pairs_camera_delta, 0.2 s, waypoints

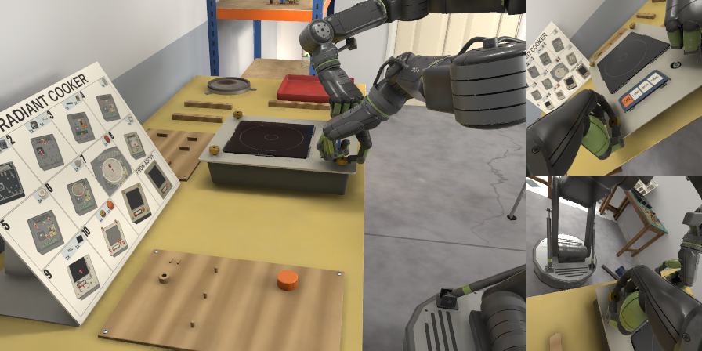R 197 -119 1149, 0 88 47, 58 39 -72, 7, tips 17 31 106, 18 62 108, 7 44 67, -10 40 60, -21 40 54. L 158 -22 967, 0 88 47, 97 11 -22, 7, tips 18 -31 106, 18 -62 108, 6 -44 67, -10 -40 59, -21 -40 54. Base. Camera 506, 0 -88 -47

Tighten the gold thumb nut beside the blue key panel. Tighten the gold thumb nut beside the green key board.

R: position x=-1 y=+0 z=+1 rotation rx=-0.4 ry=+16.3 rz=+8.7 grip=-7 thumb thumb_x=+0 thumb_y=+5 thumb_z=-2 index index_x=+1 index_y=-5 index_z=-2 middle middle_x=+0 middle_y=+0 middle_z=-3 ring ring_x=+0 ring_y=+1 ring_z=-3 little little_x=+0 little_y=+0 little_z=-2 | L: position x=+0 y=+0 z=+1 rotation rx=+0.1 ry=+16.3 rz=+8.7 grip=-7 thumb thumb_x=+0 thumb_y=-5 thumb_z=-2 index index_x=+1 index_y=+8 index_z=-3 middle middle_x=+0 middle_y=+0 middle_z=-2 ring ring_x=+0 ring_y=-1 ring_z=-2 little little_x=+0 little_y=-1 little_z=-1 | base forward=+0 left=+0 turn_left=+0.0
